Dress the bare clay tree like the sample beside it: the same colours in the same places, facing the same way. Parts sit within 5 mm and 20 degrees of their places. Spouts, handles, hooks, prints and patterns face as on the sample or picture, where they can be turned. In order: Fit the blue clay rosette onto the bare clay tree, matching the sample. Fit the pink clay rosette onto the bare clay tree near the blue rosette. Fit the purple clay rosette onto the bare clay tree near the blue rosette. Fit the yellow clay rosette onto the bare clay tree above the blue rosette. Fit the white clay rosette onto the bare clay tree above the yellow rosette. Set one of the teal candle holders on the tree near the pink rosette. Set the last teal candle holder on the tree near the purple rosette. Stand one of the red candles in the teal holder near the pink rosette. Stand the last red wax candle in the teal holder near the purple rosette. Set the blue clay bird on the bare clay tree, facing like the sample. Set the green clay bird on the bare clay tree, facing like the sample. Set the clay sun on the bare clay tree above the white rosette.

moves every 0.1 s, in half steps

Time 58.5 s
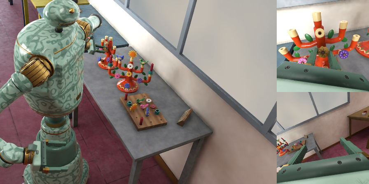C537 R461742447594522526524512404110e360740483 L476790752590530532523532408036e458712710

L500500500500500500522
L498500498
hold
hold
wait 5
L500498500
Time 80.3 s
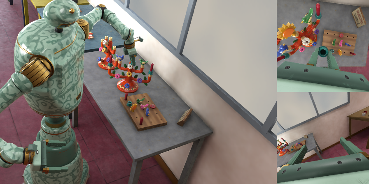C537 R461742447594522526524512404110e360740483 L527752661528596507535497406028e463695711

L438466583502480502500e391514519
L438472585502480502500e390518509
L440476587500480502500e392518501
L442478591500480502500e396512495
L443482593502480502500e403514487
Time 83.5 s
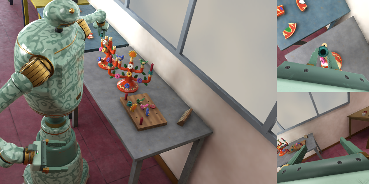C537 R461742447594522526524512404110e360740483 L466777785508593535597500477028e423723705

L504496500e506506500
hold
hold
L500500500
hold
L502502506
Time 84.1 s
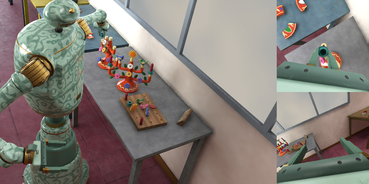C537 R461742447594522526524512404110e360740483 L466776785508593535597500477028e424724705

L509506518
L513510521500500502500
L511512517
L505510512
L502510504
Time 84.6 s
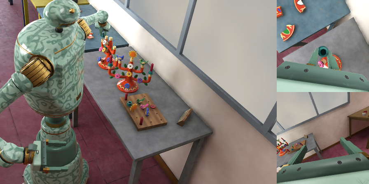C537 R461742447594522526524512404110e360740483 L468779790507594535597501477028e431722707

L500514500
L498518500
L500518500
L500520500
L500514500
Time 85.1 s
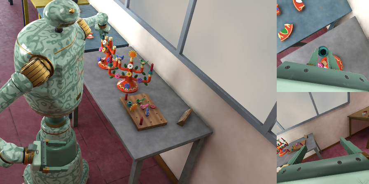C537 R461742447594522526524512404110e360740483 L468784790507593535597501477028e432724706

hold
hold
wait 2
L500500500500500500523
L500498500
hold
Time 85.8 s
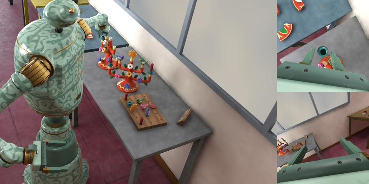C537 R461742447594522526524512404110e360740483 L468785790507593535597501477051e432724706

hold
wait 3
L502470498500504500500
L504438492498506500500
L509420476498510500500
L516414457498514502500e460484498
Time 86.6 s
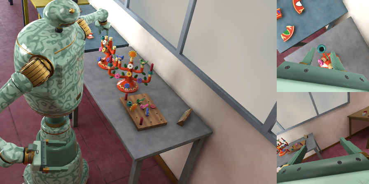C537 R461742447594522526524512404110e360740483 L469773787509594534596501473051e427721707

L523420439496516502500e462488496
L530430424494516502500e464488494
L532442416494516502500e466486494
L534452408494516502500e470484495
L533460404492516502500e476482497
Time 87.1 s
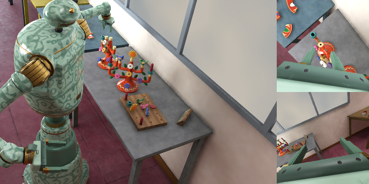C537 R461742447594522526524512404110e360740483 L477755767512595530591502458051e417717705

L535466402492516504500e480478499
L537474398492516504500e486472503
L537480398492516502500e494476504
L535484396492516502500e500476506
L535488396492516502500e504474508
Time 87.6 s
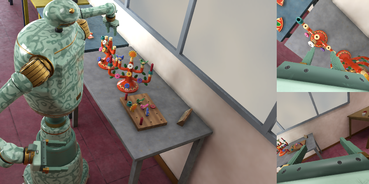C537 R461742447594522526524512404110e360740483 L487748740513596523584502445051e413711705

L537492394494516502500e510476509
L537496394494516502500e519476511
L537502394494516502500e527478513
L537506396494516502500e537480516
L537510396494516502500e547486516
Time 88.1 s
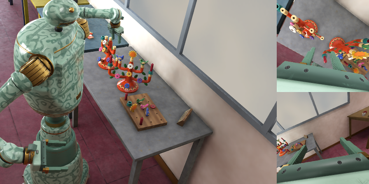C537 R461742447594522526524512404110e360740483 L498747712514598518574502433051e419704709

L537514394494516502500e557488515
L537516396496516502500e565482517
L535522398496516500500e573490512
L537526398496516500500e581488510
L537530400496518500500e588486506
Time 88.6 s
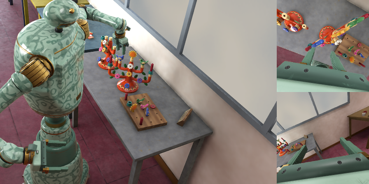C537 R461742447594522526524512404110e360740483 L508752684514598513563501423051e437700713

L535534402498518500500e596490499
L535538406498518498500
L537544408498518496500
L536550410500518496500
L536556414500518496500
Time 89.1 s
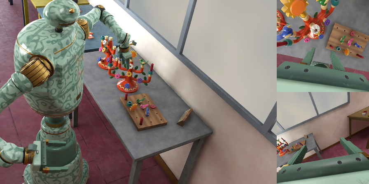C537 R461742447594522526524512404110e360740483 L518764658517598510549500413051e466696710

L536562416500518496500
L534568422500518494500
L532574428500518494500
L531582436502518494500
L529586444502520492500
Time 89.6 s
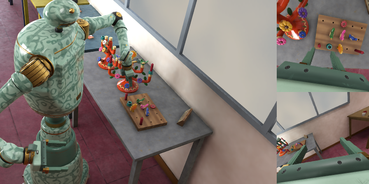C537 R461742447594522526524512404110e360740483 L527783638522597509534500406051e493699695

L524592455502520492500
L518594465500518494500e541544446
L513586477500514494500
L509570488500512496500
L504542496
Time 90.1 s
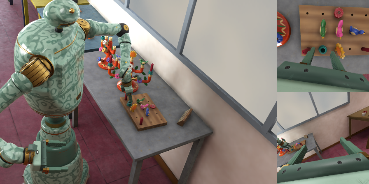C537 R461742447594522526524512404110e360740483 L532807629528596506520501402051e504710682

hold
hold
L500500502
L500502500
L500514500
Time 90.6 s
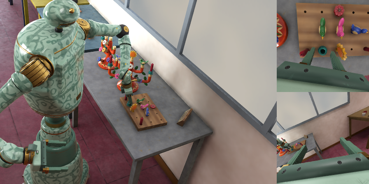C537 R461742447594522526524512404110e360740483 L532809629528596506519500402051e504711682

L500528498
L500532498
L500528498
L500518500
L500508500500502500473
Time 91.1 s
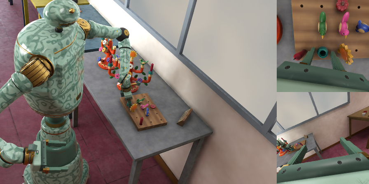C537 R461742447594522526524512404110e360740483 L532816629528596506519500402051e504715679

hold
L500498500
hold
hold
L500498500500500500495
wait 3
L498500500
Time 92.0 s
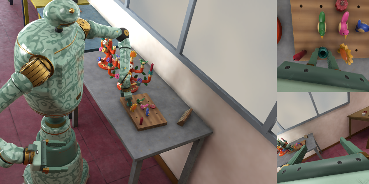C537 R461742447594522526524512404110e360740483 L532816629528596506518500402028e505715679

L496500500
hold
hold
L498472500
L498440502500498500500
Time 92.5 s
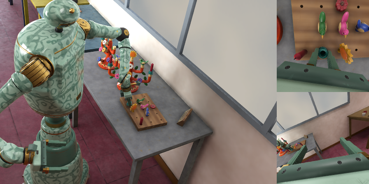C537 R461742447594522526524512404110e360740483 L532814629528596506518500402028e504714680

L495418510500490500500
L491408522500480502500
L486406537500476504500
L480408547500476504500
L477414555502476506500
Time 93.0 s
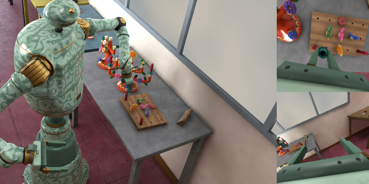C537 R461742447594522526524512404110e360740483 L528790636525596509534500406028e496702692

L477416559502474506500
L475418561502474504500
L473422565502476504500
L473424569502476504500
L474426573502476504500
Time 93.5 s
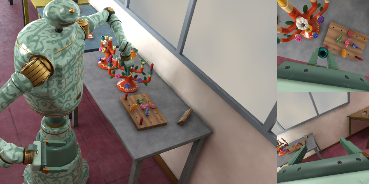C537 R461742447594522526524512404110e360740483 L521767653519597515554502416028e476696706

L474430575502474504500
L472434577502474504500
L472438583504476502500e413518520
L472444587504476500500e418524512
L470454592504474500500e420520508
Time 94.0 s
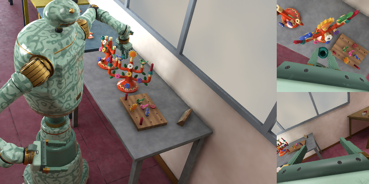C537 R461742447594522526524512404110e360740483 L513750675513597520572504431028e452699713

L471462596504472500500e424516504
L473476599504472498500e426514500
L475494601504472498500e434520495
L477516601502470496500e437528491
L479538595502472496500e445532489
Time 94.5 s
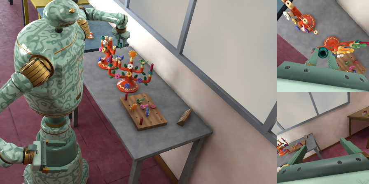C537 R461742447594522526524512404110e360740483 L505746701510597524588503452028e432705712

L484560583504474496500e461542486
L489574569504476494500
L493586552502478494500
L494592538502480496500e489542487
L495584524502484498500e497538488
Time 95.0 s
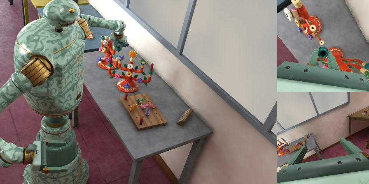C537 R461742447594522526524512404110e360740483 L502767718507596528596501472028e425716708

L499568512500488498500e500526492
L498538506
L500512502
hold
hold
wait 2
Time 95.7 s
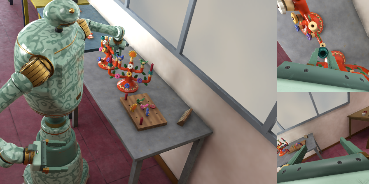C537 R461742447594522526524512404110e360740483 L501777720507596528597500477028e426719707

hold
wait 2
L503504514
L505508524
L505510522
L503512516
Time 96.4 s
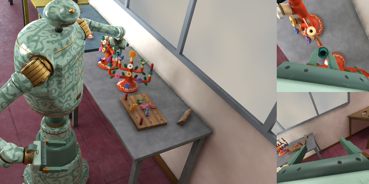C537 R461742447594522526524512404110e360740483 L502779724507596528597500477028e426719707

L500512508
L500512502e500512496
L500516500
L500518498
L500518500
